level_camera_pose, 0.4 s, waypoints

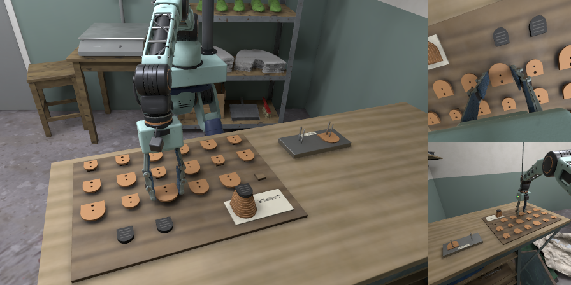R -108 541 588, 5 99 -13, -94 0 -34, 59. Base. Camera 1407, 1 56 83, 100 -2 0
R473635397505599487406500466059 B500500500

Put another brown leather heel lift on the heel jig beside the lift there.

R479619401505599487406500466051
